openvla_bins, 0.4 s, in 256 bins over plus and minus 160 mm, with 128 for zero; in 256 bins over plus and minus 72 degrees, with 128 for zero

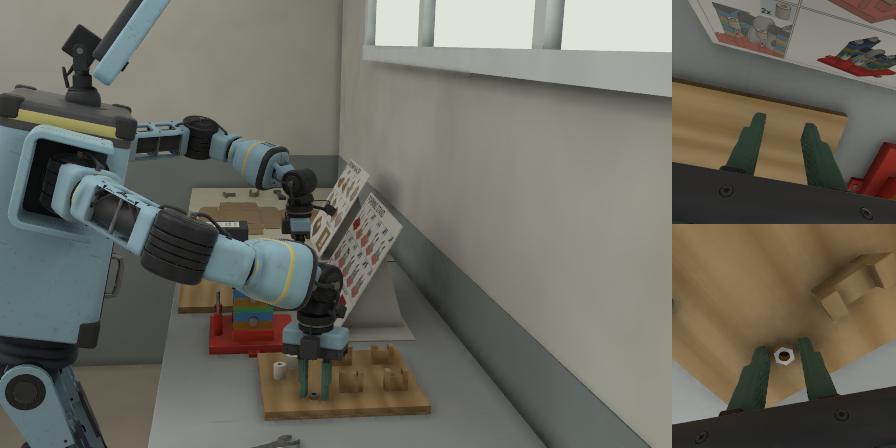R -39 305 1484, -3 98 20, 97 8 -25, 29. L -95 98 2094, -2 98 22, 14 22 -97, 35. Base. Camera 648, 3 -98 -22

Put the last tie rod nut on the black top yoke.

128 128 128 128 128 128 21 128 128 128 128 128 128 82 128 128 128
